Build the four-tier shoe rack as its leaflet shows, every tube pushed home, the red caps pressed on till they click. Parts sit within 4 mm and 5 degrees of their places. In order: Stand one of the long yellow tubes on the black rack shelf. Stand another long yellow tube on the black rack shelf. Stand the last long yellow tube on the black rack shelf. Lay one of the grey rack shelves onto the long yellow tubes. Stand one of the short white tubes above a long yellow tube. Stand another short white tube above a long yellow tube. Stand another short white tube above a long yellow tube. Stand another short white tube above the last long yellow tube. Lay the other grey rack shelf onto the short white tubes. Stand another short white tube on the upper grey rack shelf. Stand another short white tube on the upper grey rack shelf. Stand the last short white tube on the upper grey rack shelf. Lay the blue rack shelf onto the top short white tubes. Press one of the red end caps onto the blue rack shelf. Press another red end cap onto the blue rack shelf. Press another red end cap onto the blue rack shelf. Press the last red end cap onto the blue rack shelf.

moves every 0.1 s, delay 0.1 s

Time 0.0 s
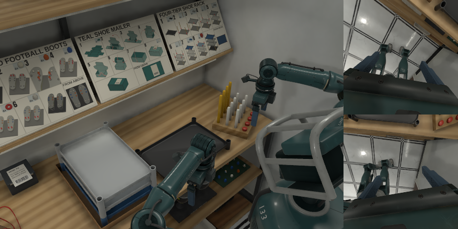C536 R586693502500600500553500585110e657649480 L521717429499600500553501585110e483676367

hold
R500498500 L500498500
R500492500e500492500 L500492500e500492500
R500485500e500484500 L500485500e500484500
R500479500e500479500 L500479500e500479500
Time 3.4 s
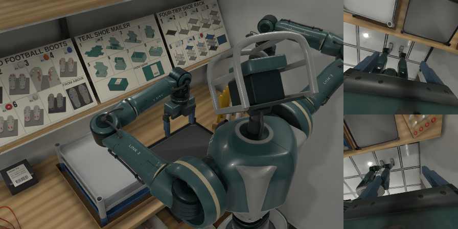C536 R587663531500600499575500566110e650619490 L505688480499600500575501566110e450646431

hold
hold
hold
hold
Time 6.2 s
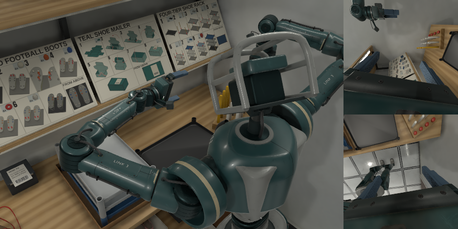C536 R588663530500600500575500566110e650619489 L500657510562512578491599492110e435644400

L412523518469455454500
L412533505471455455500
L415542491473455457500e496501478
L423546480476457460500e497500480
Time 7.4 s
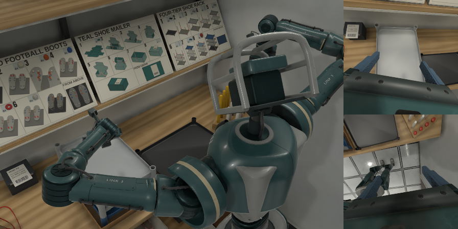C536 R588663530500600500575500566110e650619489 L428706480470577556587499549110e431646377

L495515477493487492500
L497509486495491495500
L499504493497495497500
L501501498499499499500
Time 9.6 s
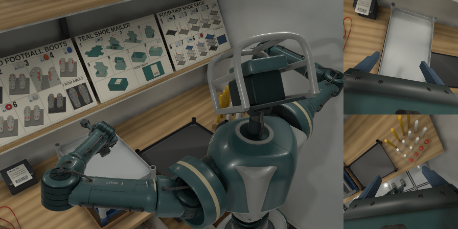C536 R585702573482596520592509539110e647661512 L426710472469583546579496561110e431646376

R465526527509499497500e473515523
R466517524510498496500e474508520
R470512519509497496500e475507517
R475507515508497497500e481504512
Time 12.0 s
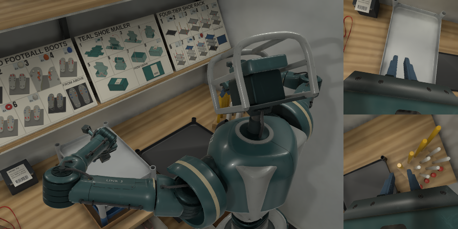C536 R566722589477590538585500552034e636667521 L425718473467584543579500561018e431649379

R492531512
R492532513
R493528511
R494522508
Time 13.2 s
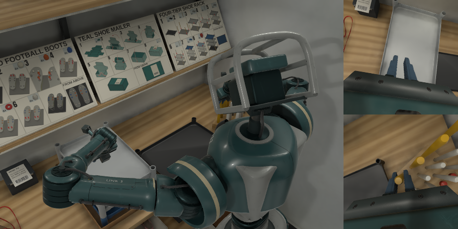C536 R561740596477590537585501552016e627674524 L425718473467584543579500561018e431649379

hold
R500498500
R500485500
R500469500
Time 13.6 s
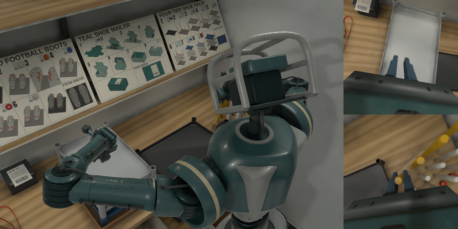C536 R561737596477590537585501552015e628674524 L425718473467584543579500561018e431649379

R499456499
R495451497
R483458491500498500500
R467472482500496500500
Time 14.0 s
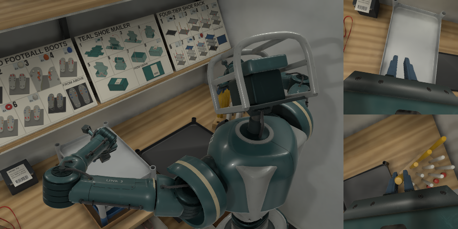C536 R558719594476590537585500553015e629669525 L425718473467584543579500561018e431649379

R456487476500494500500e482498509
R452498474500493500500
R452503473500493500500
R452504472500493500500
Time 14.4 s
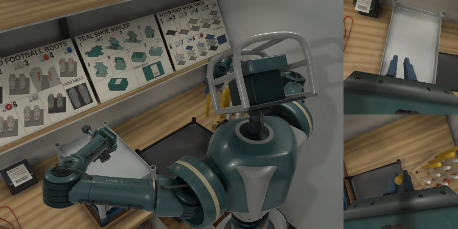C536 R539716583473590535579500561015e620670528 L425718473467584543579500561018e431649379

R451503472500493500500
R451503472500493500500
R451503473500493500500e465504507
R451503473500494500500e463501506
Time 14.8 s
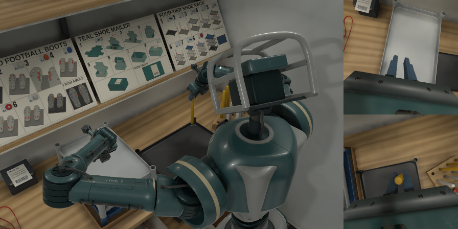C536 R518717570470590532573500569015e606673532 L425718473467584543579500561018e431649379

R452502473500494500500
R452503472500493501500
R453503472500493501500
R452503472500493500500
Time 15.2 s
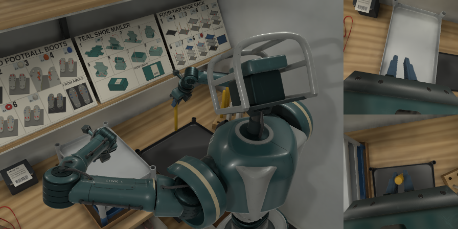C536 R497718559467590529566500575015e590675532 L425718473467584543579500561018e431649379

R451502472500493500500
R451502472500493500500
R452503473500494500500e457499489
R453503473500494501500e458497487
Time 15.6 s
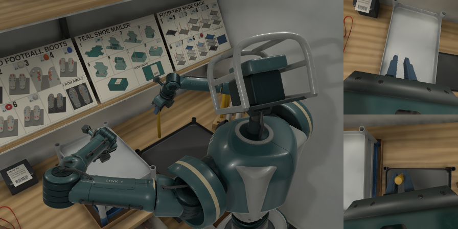C536 R476720547465590525558500582015e570676529 L425718473467584543579500561018e431649379

R453502473500493501500
R455503473500493500500
R464509478500495500500
R476515486500497501500
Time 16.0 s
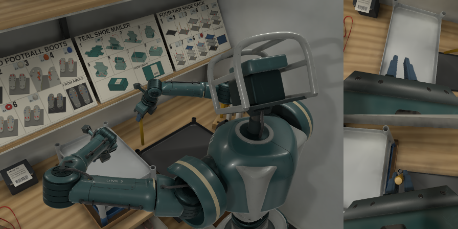C536 R457722536462590522550500587015e553675521 L424718473467584543579500561018e431649379

R489512494
hold
R500500500
hold
hold
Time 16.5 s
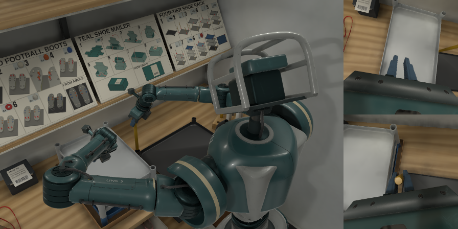C536 R454725534461590521549501587015e551677519 L425718473467584543579500561018e431649379

R500504503
R500509505
R499513504
R499513502
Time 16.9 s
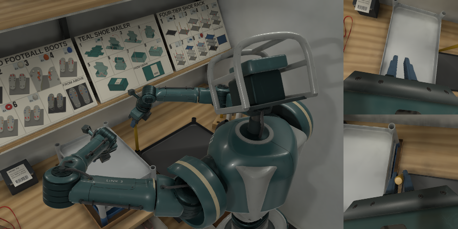C536 R454728535461590521549501587015e550679518 L425718473467584543579500561018e431649379

R500513500
R501512500
R500508500
hold
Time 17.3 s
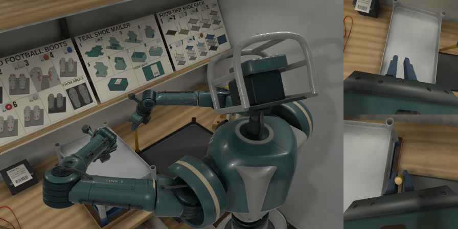C536 R454733536461590521549501587015e550681517 L425718473467584543579500561018e431649379

R500500500500500499500
hold
hold
R501503500
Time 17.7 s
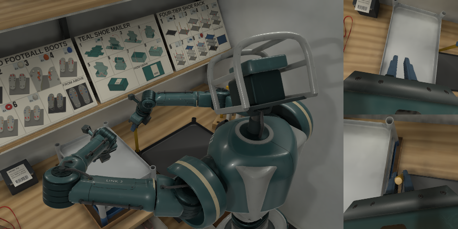C536 R454733536462590521549500587015e550681517 L425718473467584543579500561018e431649379

R501506500
R501508500
R500507500
R500505500
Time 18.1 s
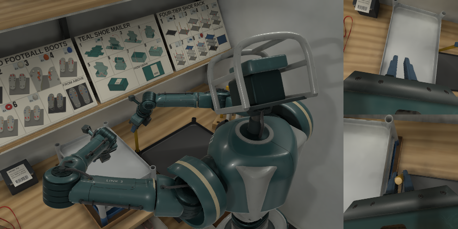C536 R454734536461590522549500587015e550682517 L425718472467584543579500561018e431649379

R500504500500500500519
hold
R500502501
hold
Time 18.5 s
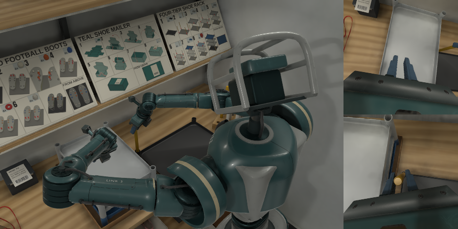C536 R454736536461590521549500587034e550682517 L425719473467584543579500561018e431649379

R501496499
R505486497
R510472495e511487512
R515460493e517480516
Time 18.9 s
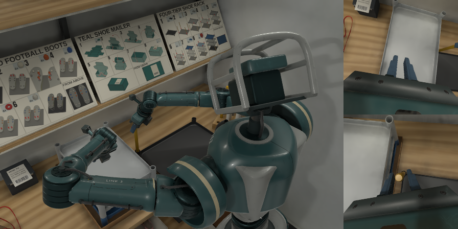C536 R456729534461590522549500587034e553679519 L425719473467584543579500561018e431649379

R521457493
R531467504500502499500
R541480516500505499500
R546492523499507500500
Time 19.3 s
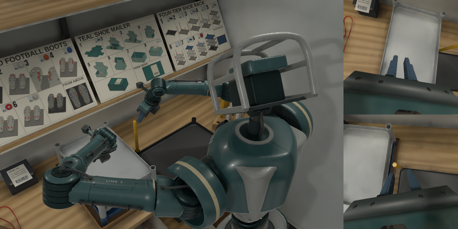C536 R469715536462590524552499585034e564674527 L425718473467584543579500561018e431649379

R548497526499507500500
R548500527500507499500
R547499527500507499500e543498508
R547499527500507500500e543495506
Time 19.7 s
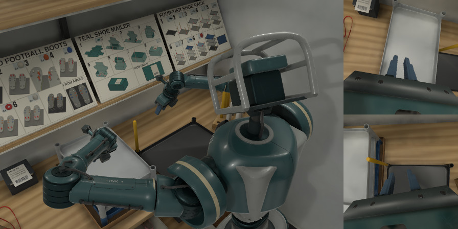C536 R489714547465590527561500579034e583674532 L425718473467584543579500561018e431649379

R548499527500507500500e544496503
R547500527500507499500e540496501
R547499527500507499500
R547499527500507500500
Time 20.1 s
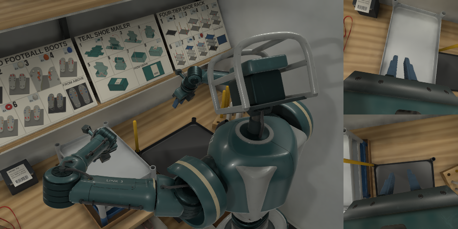C536 R510714559468590531569499573034e602672532 L425719473467584543579500561018e431649379

R548499527499507500500
R548499527500507500500
R547499527500507500500
R547499526500506499500
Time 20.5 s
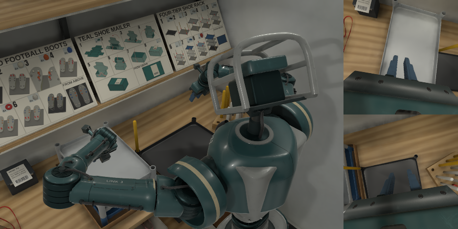C536 R530713571471590533576500565034e618671529 L425718473467584543579500561018e431649379

R548499527500507499500
R548499527500507500500e528489489
R548499527500507500500e525489489
R547498526500507500500
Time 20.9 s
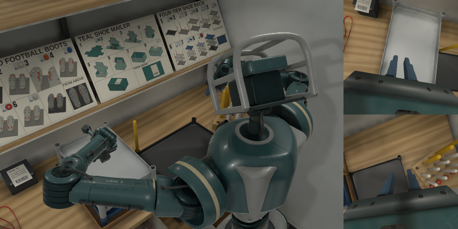C536 R551713582475590536582500557034e630667524 L425718473467584543579500561018e431649379

R546500526500507500500
R544505528500507500500
R539511528500506500500
R523519523500504499500
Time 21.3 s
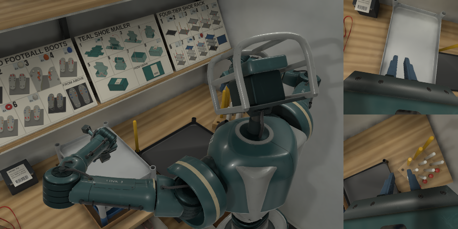C536 R570715594478590538587500549034e636666521 L425718473467584543579500561018e431649379

R507523517
R499517509
hold
hold
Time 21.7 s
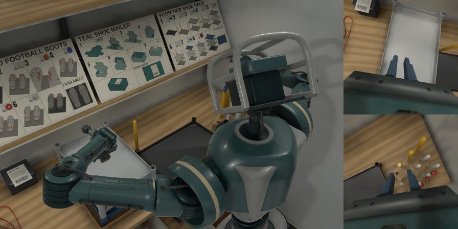C536 R571722599480590538588500548034e633668522 L425719473467584543579500561018e431649379

hold
R497513505
R494526511
R492533514
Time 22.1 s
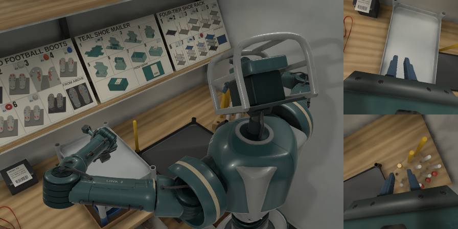C536 R570727601480590538588500548034e631670524 L425718473467584543579500561018e431649379

R493532514
R494527511
R496520508
R497511505
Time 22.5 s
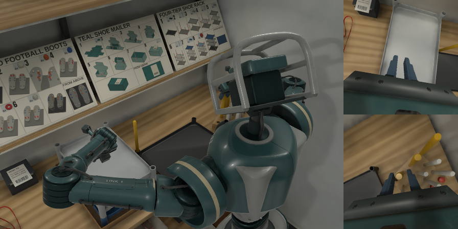C536 R567739606480590538588500548034e623675526 L425718473467584543579500561018e431649379

hold
hold
R500499500501500501466
R500500500
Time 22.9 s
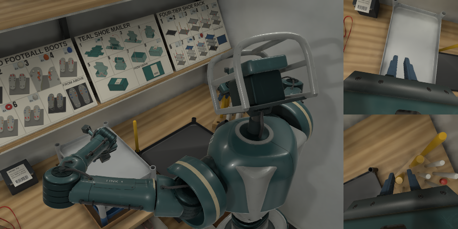C536 R567739607479590539588500548033e623676526 L425718473467584543579500561018e431649379

R501500500500500500500
hold
hold
R499500500
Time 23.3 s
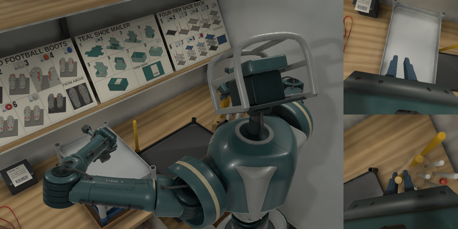C536 R567740607479590539588500548015e623676526 L425718473467584543579500561018e431649379

R499497500
R500483500
R500467500
R498454499
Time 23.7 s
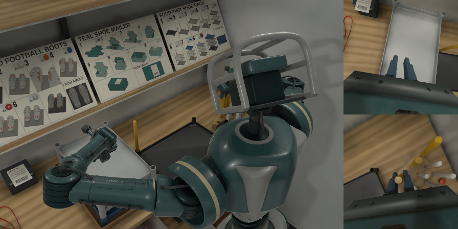C536 R567732607479590539588500548015e624673526 L425718473467584543579500561018e431649379

R493451498e500484503
R476463497500501500500e489488506
R458481494500502500500
R447497493500503500500
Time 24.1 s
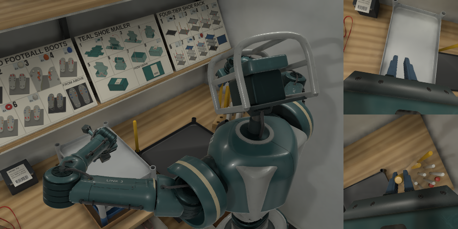C536 R557717605480590539589500546015e620669528 L425718473466584543579500561018e431649379

R445505493500503500500
R446509492500503500500
R449510492
R460514494500502500500
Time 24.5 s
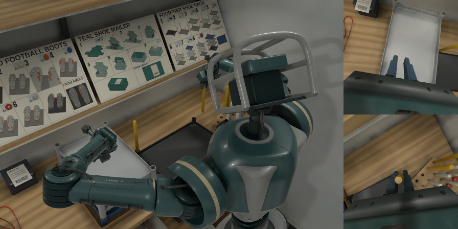C536 R534720602481590540590500543015e603672532 L425718473467584543579500561018e431649379

R474518496
R489513498
hold
hold
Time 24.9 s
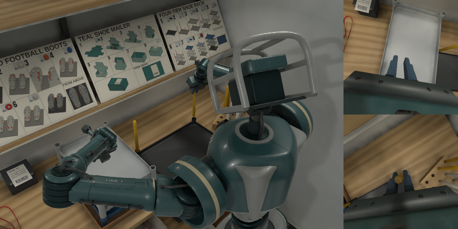C536 R527725601482590540591500541015e597674532 L425718473467584543579500561018e431649379

hold
R500508500
R501516500
R501519500e500504499
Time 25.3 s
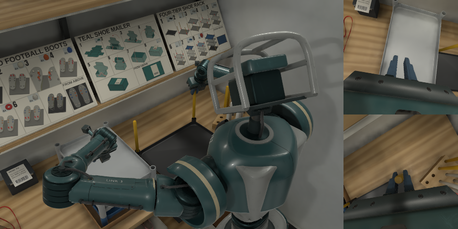C536 R528728601482590540591500542015e596676532 L425718473467584543579500561018e431649379

R501516500
R500509500
hold
R500500500
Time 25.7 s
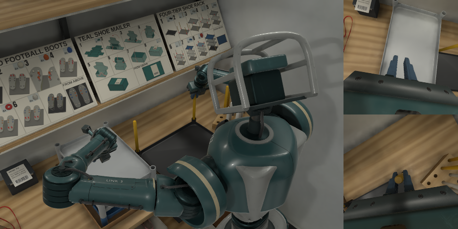C536 R528733601482590540591500542015e596677532 L425718473467584543579500561018e431649379

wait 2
R500503500
R500506500
R500508500
R500506500
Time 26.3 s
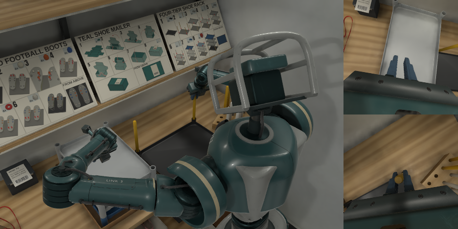C536 R528734601482590540591500542015e596677532 L425718473467584543579500561018e431649379

hold
R500503500500500500519
hold
hold
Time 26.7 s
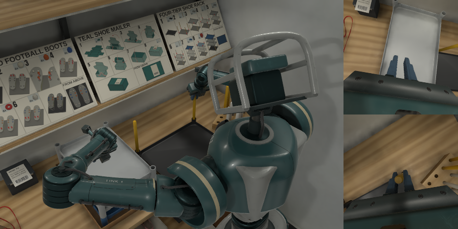C536 R528735600482590540591500542025e596678532 L425719473467584543579500561018e431649379

hold
R500499500
hold
R500497499
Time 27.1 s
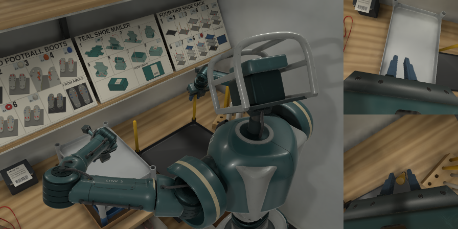C536 R528735601482590540591500542034e596678532 L425718473467584543579500561018e431649379

R502485494
R506470489
R509458485
R514456485
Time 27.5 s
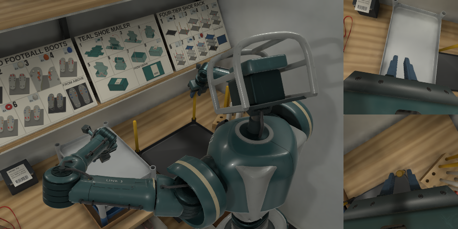C536 R530724596482590540591500542034e603674532 L425718473467584543579500561018e431649379

R528467495498500500500
R543481506497500499500
R552491514496500498500e529490494
R553495516496499498500e525492494
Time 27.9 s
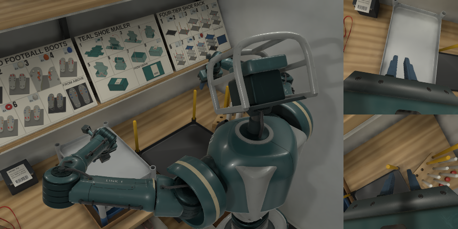C536 R546714597483591538591500542034e615669530 L425718473467584543579500561018e431649379

R553497517497499499500e524494493
R552498517497499499500e520496493
R551502519497500498500e513498495
R545508519497500498500e506498498
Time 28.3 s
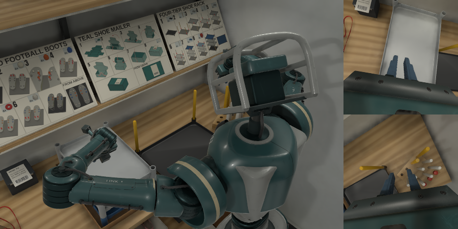C536 R569713605484593533590500543034e623667527 L425718473467584543579500561018e431649379

R529519516
R512524513499500500500
R501517507
R499506502
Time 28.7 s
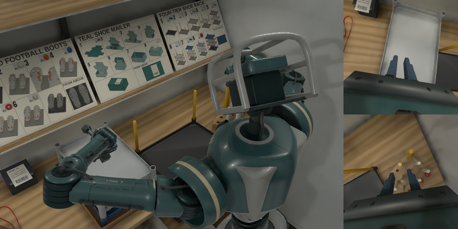C536 R576721611485594531590501543034e621669528 L425718473467584543579500561018e431649379

hold
R501500500
R500503501
R498514505500500499500
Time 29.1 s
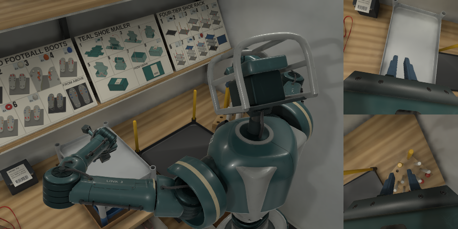C536 R576722611485594531590500543034e621669528 L425718473467584543579500561018e431649379

R496525509
R495532511
R495533512
R496529510
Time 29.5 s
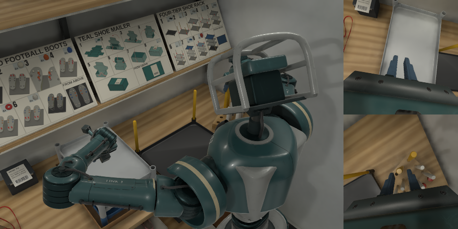C536 R574734615486594531590500543034e613674530 L425718473467584543579500561018e431649379

R497521507
R498511504
R499504501
hold
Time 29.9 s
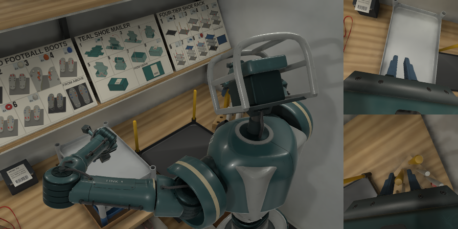C536 R573740617485594531590500543034e607677531 L425718473467584543579500561018e431649379

R501500500500500500466
hold
hold
hold
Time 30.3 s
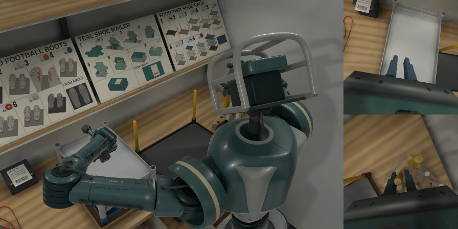C536 R574740617485594531590500543016e607677531 L425718473467584543579500561018e431649379

hold
hold
R500497500
R499483500
R499467500
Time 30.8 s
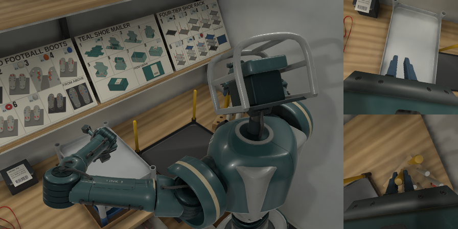C536 R574739617485594531590500543015e608676531 L425718473467584543579500561018e431649379

R499454499
R497451495500499500500
R488460481500495500500e521485496
R478475466500491500500e527488494
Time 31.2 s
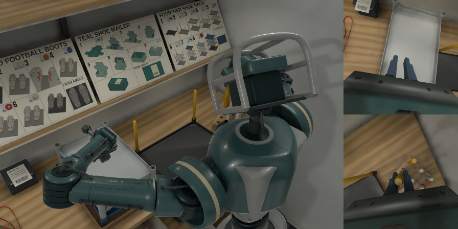C536 R572720616485594531590500544015e615669530 L425718473467584543579500561018e431649379

R473489457500489500500
R471499454499488500500
R469503452499487500500
R469504451499487500500
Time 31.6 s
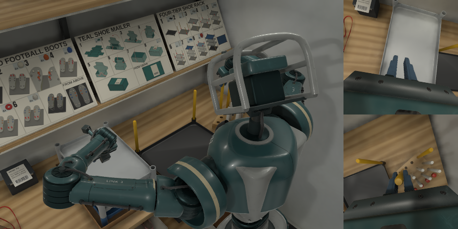C536 R561716597481594528581499558015e624667527 L425718473467584543579500561018e431649379

R470503451499488501500
R470503451499488501500
R470504452500487500500
R469504451500487500500
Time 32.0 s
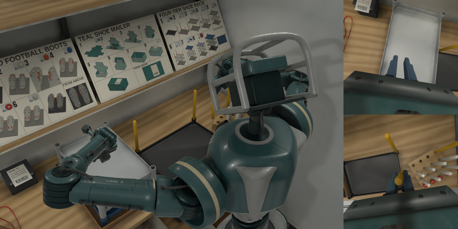C536 R548717576476594524569499572015e627668526 L425718473467584543579500561018e431649379

R469503451499488500500
R470503452499488500500e491501504
R469503452499488500500e488502505
R470503452499488500500e485504506
